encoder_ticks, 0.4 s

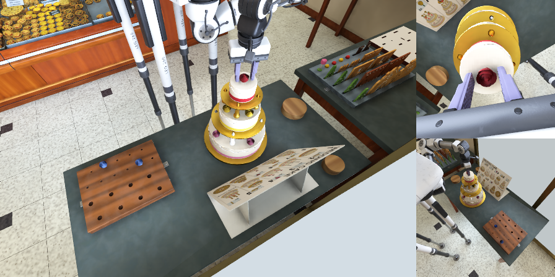R joints -57 105 60 134 58 100 -47, 520 -75 369, 0 1 -100, -60 -80 -1, 40. Torso joints 686. Base. Camera 844 -515 825, -42 35 -84, 67 74 -3
1401,3244,2734,3577,2713,3181,1509,40,686,0,0,2048

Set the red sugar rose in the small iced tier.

1330,3257,2640,3574,2633,3226,1541,70,687,0,0,2048
